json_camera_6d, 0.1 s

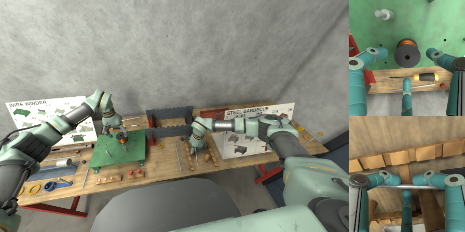R 130 211 770, 0 69 72, 51 -62 60, 22, tips 0 -19 132, 17 10 133, -17 9 132. L -320 95 700, 0 70 71, -82 40 -40, 76, tips 0 46 147, 40 -23 147, -40 -23 146. Base. Camera 1523, 0 -69 -72
{"right": {"position": [0.130, 0.211, 0.770], "rotation": [-0.861, -0.371, 0.349, 0.509, -0.621, 0.596], "gripper": 0.022, "thumb": [0.000, -0.019, 0.132], "index": [0.017, 0.010, 0.133], "middle": [-0.017, 0.009, 0.132]}, "left": {"position": [-0.320, 0.095, 0.700], "rotation": [0.566, 0.587, -0.579, -0.824, 0.403, -0.398], "gripper": 0.076, "thumb": [0.000, 0.046, 0.147], "index": [0.040, -0.023, 0.147], "middle": [-0.040, -0.023, 0.146]}, "base": [0.000, 0.000, 0.000]}

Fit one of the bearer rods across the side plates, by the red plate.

{"right": {"position": [0.130, 0.212, 0.770], "rotation": [-0.861, -0.371, 0.348, 0.509, -0.621, 0.596], "gripper": 0.014, "thumb": [0.000, -0.014, 0.133], "index": [0.013, 0.007, 0.133], "middle": [-0.013, 0.007, 0.133]}, "left": {"position": [-0.320, 0.095, 0.700], "rotation": [0.566, 0.587, -0.579, -0.824, 0.402, -0.398], "gripper": 0.076, "thumb": [0.000, 0.046, 0.147], "index": [0.040, -0.023, 0.147], "middle": [-0.040, -0.023, 0.146]}, "base": [0.000, 0.000, 0.000]}
